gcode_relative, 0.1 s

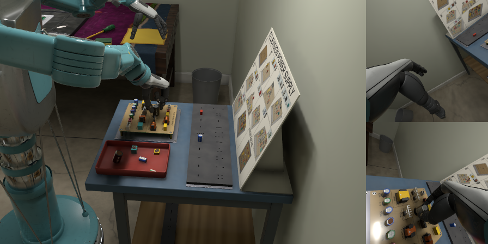R 485 -77 61, 0 0 -100, 88 47 0, 9, tips 15 30 124, 15 62 125, 7 44 64. L 470 261 170, 0 0 -100, -100 0 0, 96, tips 15 12 123, 21 -106 124, 4 -106 125. Base. Camera 455 -1037 654, 10 82 -56, 99 -11 2

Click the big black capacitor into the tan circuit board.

T1 G91 G1 X-0.1 Y0.1 Z-1.4 A0.0 B0.0 C0.0 S0.0
